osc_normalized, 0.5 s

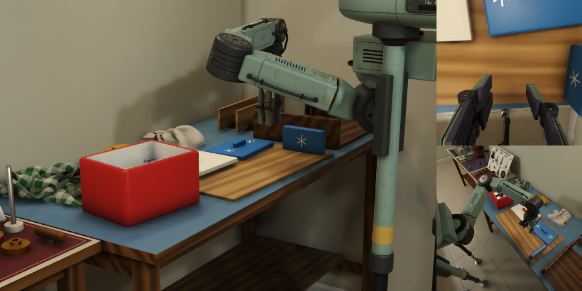R 636 -105 146, -1 0 -100, 10 -100 0, 46. Base. Camera -694 1450 596, 68 -69 -25, -71 -70 -2

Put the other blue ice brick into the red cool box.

[-0.004, -0.720, -0.060, 0.004, -0.006, 0.031, 0.23, 0.000, 0.000, 0.000]
